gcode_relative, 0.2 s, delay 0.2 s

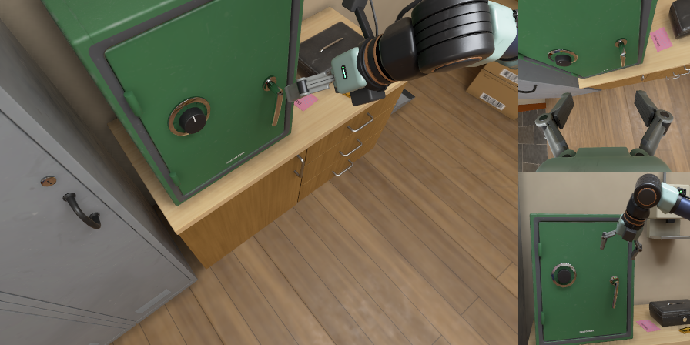R 380 -204 1036, 18 -62 -77, -94 12 -32, 96. Camera 675 61 1444, -27 -41 -87, -80 59 -3

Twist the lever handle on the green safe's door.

G91 G1 X-6.7 Y-20.1 Z-0.2 A-3.4 B2.4 C0.7 S96.0
